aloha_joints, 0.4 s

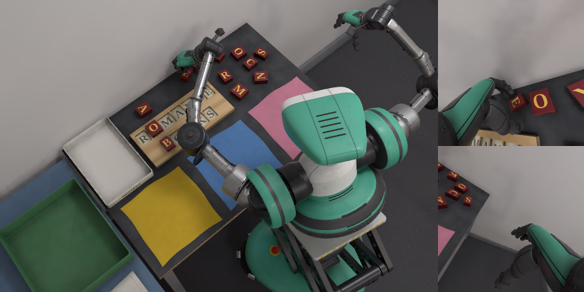R joints 74 76 -12 118 -100 100 -149, 495 -348 180, 0 0 -100, 100 0 0, 96, tips 15 -12 123, 21 106 124, 4 106 125, -13 107 122, -28 104 102. L joints 112 25 -79 68 49 -97 71, 724 179 50, -6 8 -99, -81 -58 0, 64, tips 15 -7 124, 24 -86 125, 7 -86 126, -10 -40 66, -21 -39 60. Torso joints 87. Base. Camera -265 517 1520, 40 -18 -90, -47 -88 -4
[1.949, 0.428, -1.382, 1.195, 0.858, -1.687, 1.245, 0.67, 0.015, -0.007, 0.124, 0.024, -0.086, 0.125, 0.007, -0.086, 0.126, -0.010, -0.040, 0.066, -0.021, -0.039, 0.060, 1.292, 1.333, -0.211, 2.063, -1.738, 1.747, -2.606, 1.00, 0.015, -0.012, 0.123, 0.021, 0.106, 0.124, 0.004, 0.106, 0.125, -0.013, 0.107, 0.122, -0.028, 0.104, 0.102, 0.087, 0.000, 0.000, 0.000]

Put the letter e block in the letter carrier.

[1.942, 0.430, -1.383, 1.196, 0.854, -1.681, 1.247, 0.67, 0.015, -0.008, 0.124, 0.024, -0.086, 0.125, 0.007, -0.086, 0.126, -0.010, -0.040, 0.066, -0.021, -0.039, 0.059, 1.292, 1.332, -0.211, 2.063, -1.738, 1.747, -2.606, 1.00, 0.015, -0.012, 0.123, 0.021, 0.106, 0.124, 0.004, 0.106, 0.125, -0.013, 0.107, 0.122, -0.028, 0.104, 0.102, 0.087, 0.000, 0.000, 0.000]
